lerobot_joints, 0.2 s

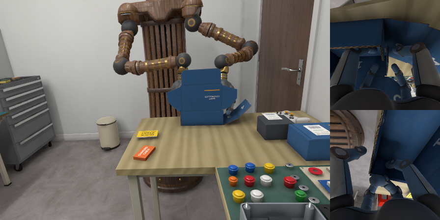R joints 4 56 -79 85 53 -100 105, 606 145 57, 2 -8 -100, 86 -50 5, 34, tips 0 -80 179, 18 -2 178, 0 -26 114, -16 3 176. L joints 76 64 -105 113 46 -66 -8, 669 360 55, 42 -6 -91, -54 78 -31, 67, tips 0 43 179, 43 0 179, 0 -43 179, -43 0 179. Torso joints 383. Base. Camera 1779 181 440, -95 -11 -31, -9 99 -8
{"right_j1.pos": 3.9, "right_j2.pos": 56.4, "right_j3.pos": -78.8, "right_j4.pos": 84.7, "right_j5.pos": 53.0, "right_j6.pos": -100.3, "right_j7.pos": 105.5, "right_grip.pos": 17, "right_thumb_x.pos": 0.0, "right_thumb_y.pos": -79.6, "right_thumb_z.pos": 179.1, "right_index_x.pos": 17.8, "right_index_y.pos": -2.0, "right_index_z.pos": 177.6, "right_middle_x.pos": 0.0, "right_middle_y.pos": -25.9, "right_middle_z.pos": 113.9, "right_ring_x.pos": -16.3, "right_ring_y.pos": 3.2, "right_ring_z.pos": 175.7, "left_j1.pos": 76.5, "left_j2.pos": 63.9, "left_j3.pos": -105.4, "left_j4.pos": 113.0, "left_j5.pos": 45.7, "left_j6.pos": -66.3, "left_j7.pos": -8.2, "left_grip.pos": 34, "left_thumb_x.pos": 0.0, "left_thumb_y.pos": 43.3, "left_thumb_z.pos": 178.7, "left_index_x.pos": 43.0, "left_index_y.pos": -0.3, "left_index_z.pos": 178.9, "left_middle_x.pos": -0.2, "left_middle_y.pos": -43.1, "left_middle_z.pos": 178.6, "left_ring_x.pos": -43.3, "left_ring_y.pos": -0.1, "left_ring_z.pos": 178.7, "t1.pos": 383.3, "forward.pos": 0.0, "left.pos": 0.0, "turn_left.pos": 0.0}

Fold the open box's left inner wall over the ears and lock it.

{"right_j1.pos": 5.4, "right_j2.pos": 56.7, "right_j3.pos": -79.4, "right_j4.pos": 85.0, "right_j5.pos": 54.2, "right_j6.pos": -98.0, "right_j7.pos": 95.8, "right_grip.pos": 17, "right_thumb_x.pos": 0.0, "right_thumb_y.pos": -79.9, "right_thumb_z.pos": 179.5, "right_index_x.pos": 16.7, "right_index_y.pos": -1.0, "right_index_z.pos": 178.1, "right_middle_x.pos": 0.0, "right_middle_y.pos": -25.6, "right_middle_z.pos": 114.1, "right_ring_x.pos": -16.4, "right_ring_y.pos": 0.3, "right_ring_z.pos": 178.4, "left_j1.pos": 76.5, "left_j2.pos": 63.9, "left_j3.pos": -105.4, "left_j4.pos": 112.9, "left_j5.pos": 45.6, "left_j6.pos": -66.3, "left_j7.pos": -8.2, "left_grip.pos": 35, "left_thumb_x.pos": 0.0, "left_thumb_y.pos": 43.4, "left_thumb_z.pos": 178.8, "left_index_x.pos": 43.3, "left_index_y.pos": -0.1, "left_index_z.pos": 179.1, "left_middle_x.pos": -0.2, "left_middle_y.pos": -43.4, "left_middle_z.pos": 178.7, "left_ring_x.pos": -43.9, "left_ring_y.pos": 0.0, "left_ring_z.pos": 179.0, "t1.pos": 383.4, "forward.pos": 0.1, "left.pos": 0.1, "turn_left.pos": 0.0}
